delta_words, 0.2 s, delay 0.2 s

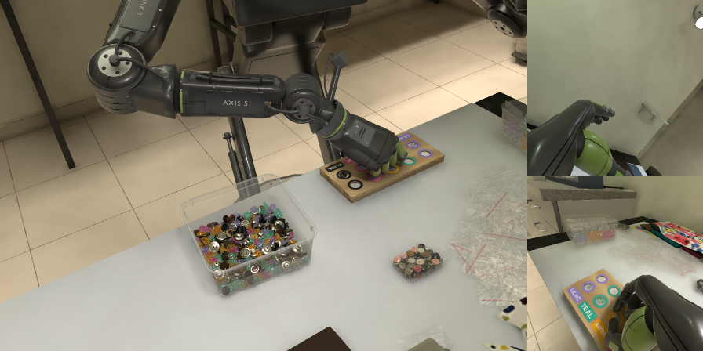R 168 590 760, 25 88 41, 85 1 -53, 2, tips 18 33 107, 19 57 108, 6 44 67, -10 41 60, -22 40 54. L 293 212 619, -79 11 -60, -57 22 79, 96, tips 15 12 123, 21 -106 124, 4 -106 125, -13 -107 122, -28 -104 102. Camera 602, -5 62 78, 100 9 0

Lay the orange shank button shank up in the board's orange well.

R right 0 open 11t500493499i499508500m500500505r500500502l500500502 L right 0 tipaway 0
